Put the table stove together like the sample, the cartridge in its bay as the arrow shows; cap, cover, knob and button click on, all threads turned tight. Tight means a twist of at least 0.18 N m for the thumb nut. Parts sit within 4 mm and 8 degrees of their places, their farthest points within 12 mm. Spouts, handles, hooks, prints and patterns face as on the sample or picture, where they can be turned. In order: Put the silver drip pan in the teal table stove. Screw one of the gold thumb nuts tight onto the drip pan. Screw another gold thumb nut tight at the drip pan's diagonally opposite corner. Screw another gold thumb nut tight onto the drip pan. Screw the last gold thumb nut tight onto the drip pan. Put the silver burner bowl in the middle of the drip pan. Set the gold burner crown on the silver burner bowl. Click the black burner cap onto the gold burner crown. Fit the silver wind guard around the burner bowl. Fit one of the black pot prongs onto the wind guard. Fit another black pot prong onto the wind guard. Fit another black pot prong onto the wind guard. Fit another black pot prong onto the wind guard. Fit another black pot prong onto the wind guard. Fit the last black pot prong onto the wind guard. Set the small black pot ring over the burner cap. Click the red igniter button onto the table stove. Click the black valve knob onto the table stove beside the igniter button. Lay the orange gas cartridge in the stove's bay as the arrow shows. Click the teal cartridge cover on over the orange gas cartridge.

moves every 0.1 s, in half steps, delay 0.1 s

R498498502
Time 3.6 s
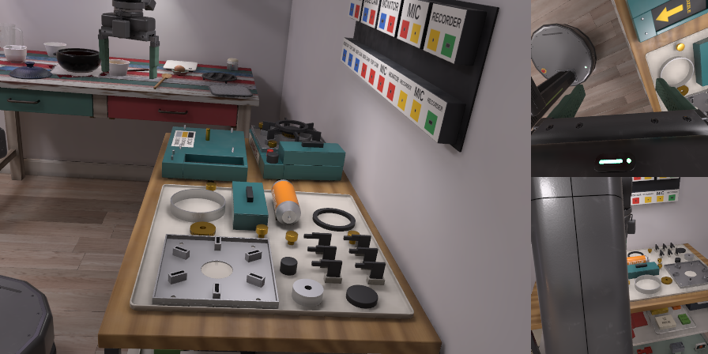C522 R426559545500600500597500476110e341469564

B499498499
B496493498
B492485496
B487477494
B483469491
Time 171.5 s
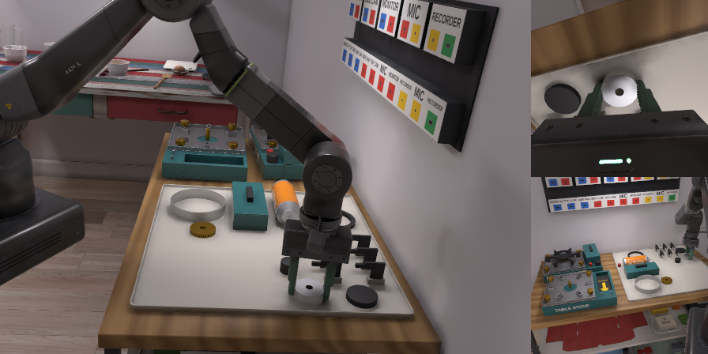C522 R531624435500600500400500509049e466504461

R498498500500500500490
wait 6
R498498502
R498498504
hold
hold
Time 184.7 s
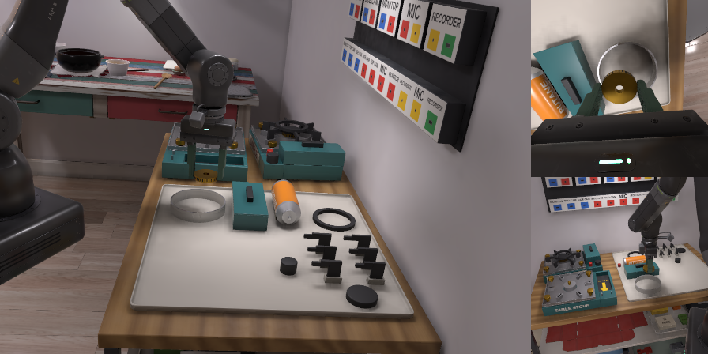C522 R476602516501600499400501509053e421471500

R489476626
R489482626
R489486628
R489490628
R489494626
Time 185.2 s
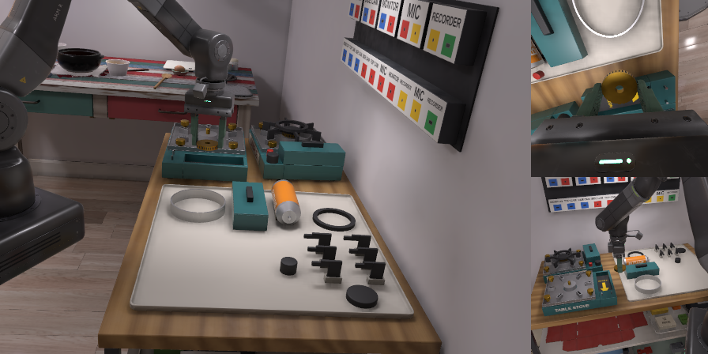C522 R473597550500600499400501509053e417474514

R489496626
R489500626
R489504626
R490506624
R490510614
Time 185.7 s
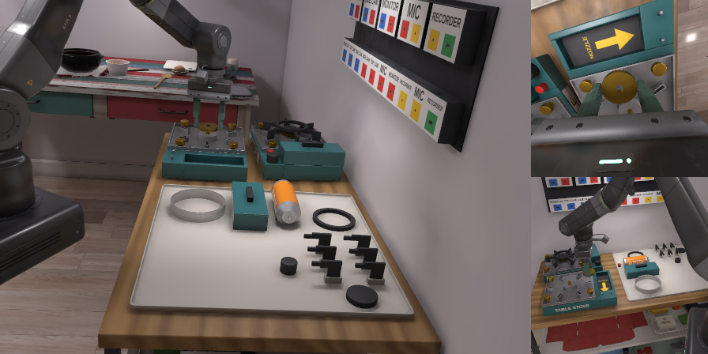C522 R471598584500600499400500509053e417485532

R492514596
R494516566
R495516538
R497508516
R500502504
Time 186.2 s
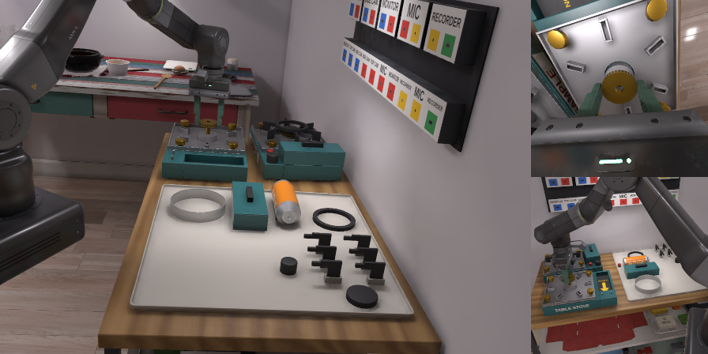C522 R469602600500600500400500509053e417493542

R500498498
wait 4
R500496496
hold
hold
hold
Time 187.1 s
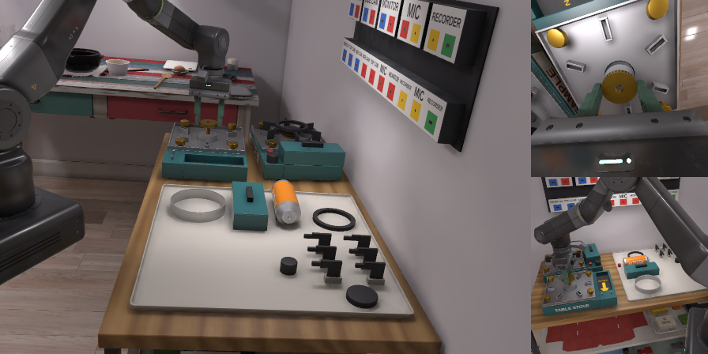C522 R469602600500600500400500509053e417493541

R498506498
R498512498
R498516498
R498518500
R498520500
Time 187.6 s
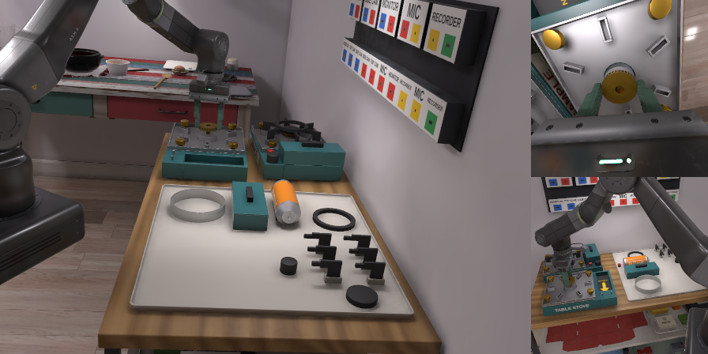C522 R469606600500600500400500509053e418494543

R498520498
R498510498
hold
hold
R498500498500500500510
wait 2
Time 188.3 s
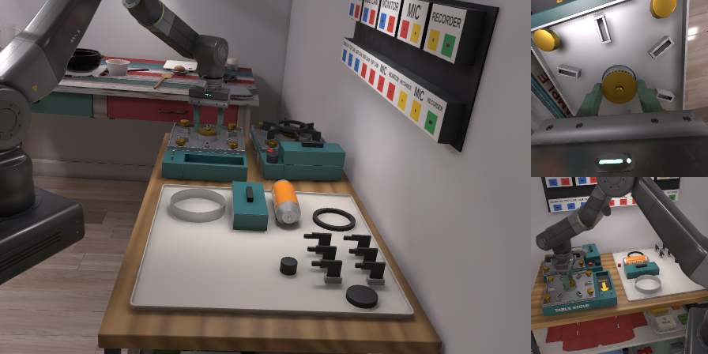C522 R469608600500600500400500509053e418495544

hold
hold
R500498500
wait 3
R500484496
R503470492500500500507
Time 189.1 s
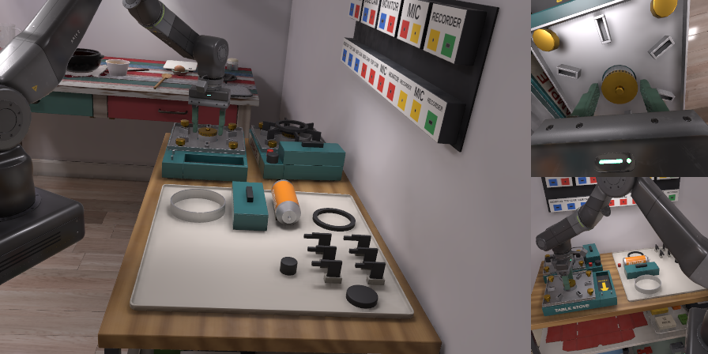C522 R469608600500600500400500509063e418495543

R512470475
R521480453
R535484426
R549486403
R555488392
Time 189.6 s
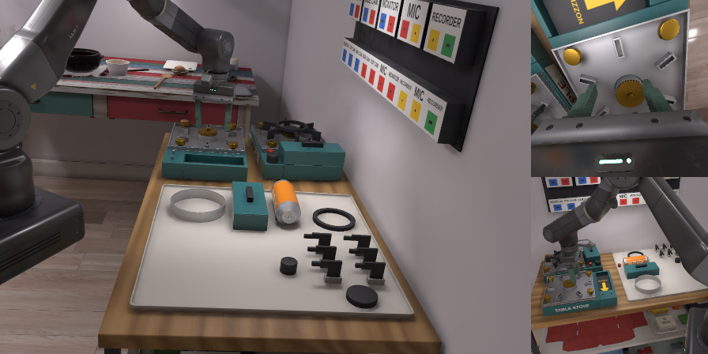C522 R476602588500600500400500509070e422489534

R556492386
R558494386
R558494386
R556496386
R556496386
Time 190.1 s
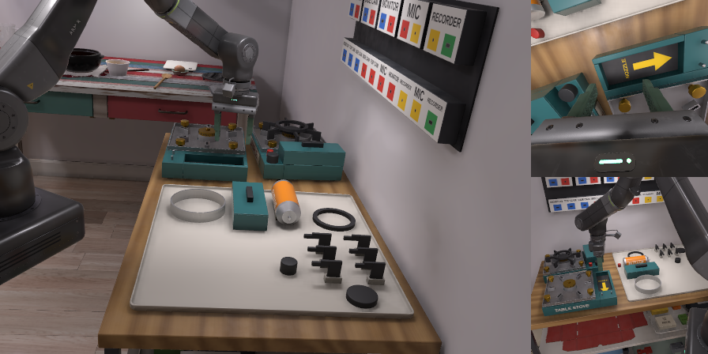C522 R492601557500600500400500509070e430484519

R558498386
R558498386
R556500386
R556500386
R556502386
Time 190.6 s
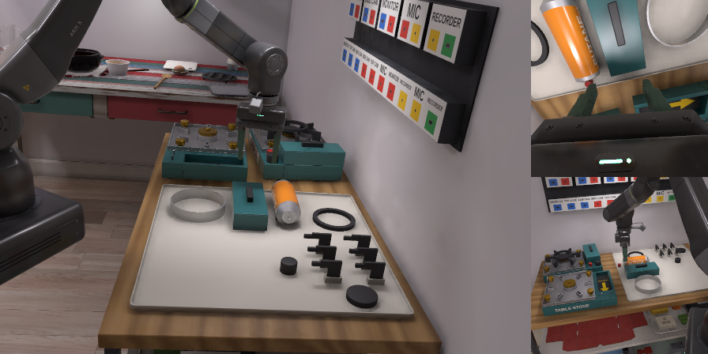C522 R508601527500600500400500509070e440484505

R558502386
R556502386
R556504386
R556506386
R556508386
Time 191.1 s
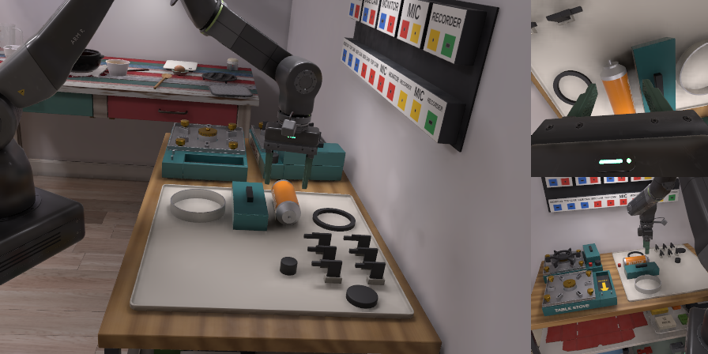C522 R524602496500600500400500509070e451489491

R556508388
R556510388
R556512388
R556516388
R556520388
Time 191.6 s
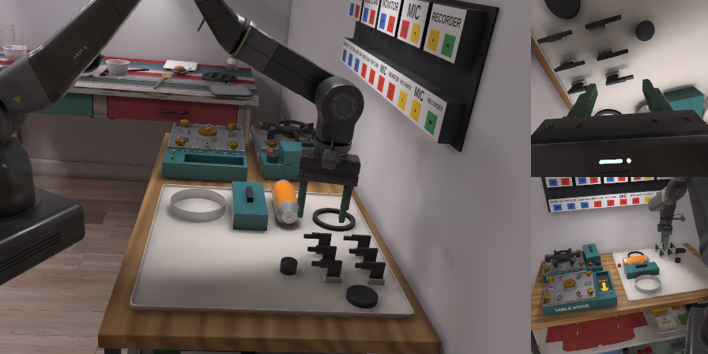C522 R540605465500600500400500509070e463500476

R556524390
R549530401
R540536418
R526536448
R514530473
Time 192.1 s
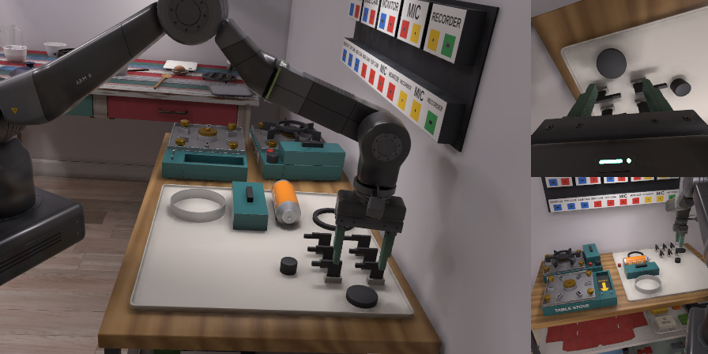C522 R554614440500600500400500509070e474516463

R505516490
hold
hold
hold
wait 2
R498498504
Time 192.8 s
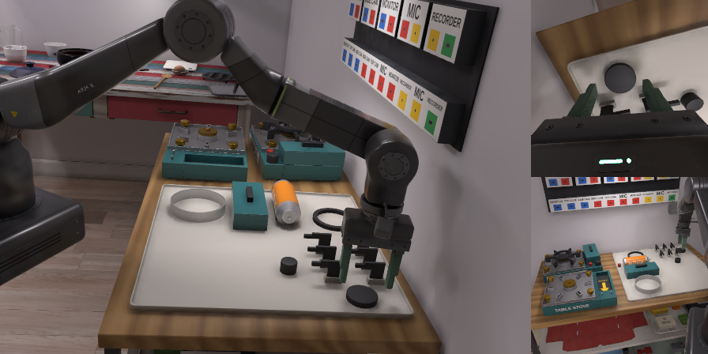C522 R555617437500600500400500509070e475518462

hold
hold
hold
R496514498
R496530496
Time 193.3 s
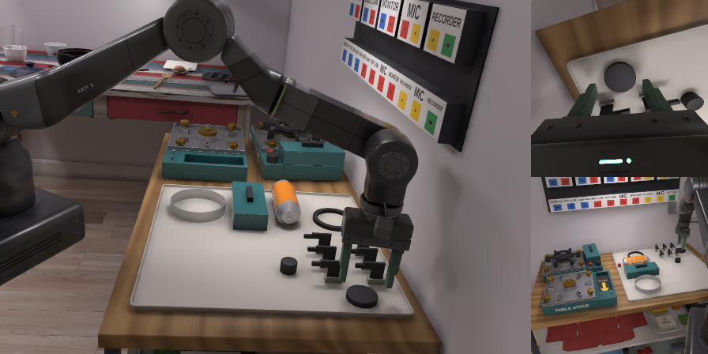C522 R555617438500600500400500509070e475519463

R496536496
R498530500
R498518502
hold
R498498500
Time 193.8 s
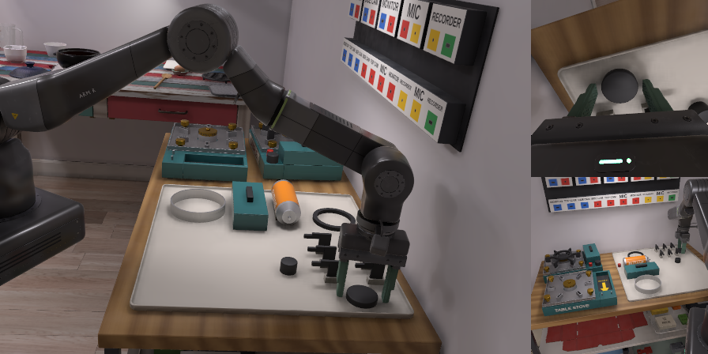C522 R555625437500600500400500509070e476522462

R498498500500500500460
R498498500500500500460
R498498500500500500460
hold
R498498500500500500460
R498498500500500500490
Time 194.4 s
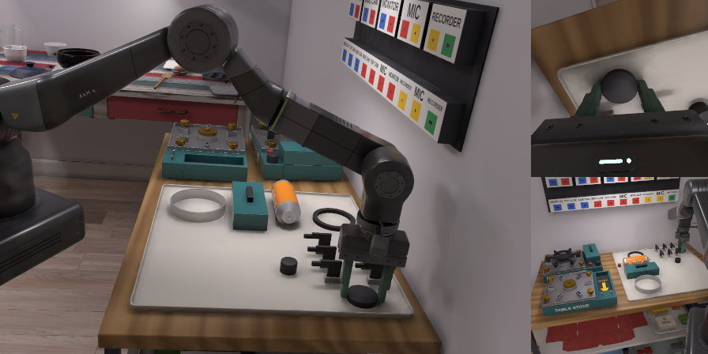C522 R555625437500600500400500509055e477522462

R498498500500500500490
R498498500500500500490
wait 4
R498478502
R495454508
R486430523
R475418542
